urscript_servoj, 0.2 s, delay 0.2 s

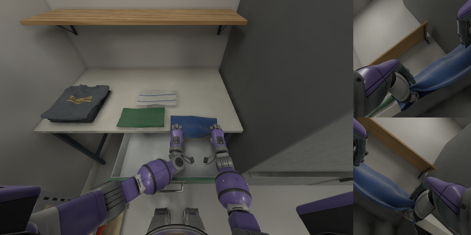R joints -1 -1 7 75 -22 19 20, 460 -209 814, 75 0 -66, 66 0 75, 22, tips 15 27 125, 21 64 126, 4 64 126, -13 62 122. L joints 22 7 -65 62 -83 -57 118, 461 -11 813, 75 0 -66, -66 0 -75, 22, tips 15 -28 124, 21 -65 126, 4 -65 126, -13 -64 122. Torso joints 540. Base. Head 0 52. Camera 78 0 1429, 62 0 -78, 0 -100 0
servoj([-0.0102, -0.0139, 0.1216, 1.3170, -0.3763, 0.3342, 0.3528]) # right
rq_move(197) # right
set_thumb([0.015, 0.027, 0.125]) # right
set_index([0.021, 0.064, 0.126]) # right
set_middle([0.004, 0.064, 0.126]) # right
set_ring([-0.013, 0.062, 0.122]) # right
servoj([0.3899, 0.1182, -1.1318, 1.0894, -1.4570, -0.9963, 2.0598]) # left
rq_move(197) # left
set_thumb([0.015, -0.028, 0.124]) # left
set_index([0.021, -0.065, 0.126]) # left
set_middle([0.004, -0.065, 0.126]) # left
set_ring([-0.013, -0.064, 0.122]) # left
set_torso([0.540])
set_base([0.000, 0.000, 0.0000])
set_head([0.0013, 0.8997])

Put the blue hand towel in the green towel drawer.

servoj([-0.0130, -0.0125, 0.1195, 1.3249, -0.3760, 0.3288, 0.3545]) # right
rq_move(255) # right
set_thumb([0.017, 0.049, 0.118]) # right
set_index([0.021, 0.047, 0.121]) # right
set_middle([0.004, 0.056, 0.123]) # right
set_ring([-0.013, 0.054, 0.122]) # right
servoj([0.3890, 0.1199, -1.1305, 1.0954, -1.4554, -0.9960, 2.0548]) # left
rq_move(246) # left
set_thumb([0.016, -0.045, 0.121]) # left
set_index([0.021, -0.053, 0.123]) # left
set_middle([0.004, -0.057, 0.124]) # left
set_ring([-0.013, -0.056, 0.122]) # left
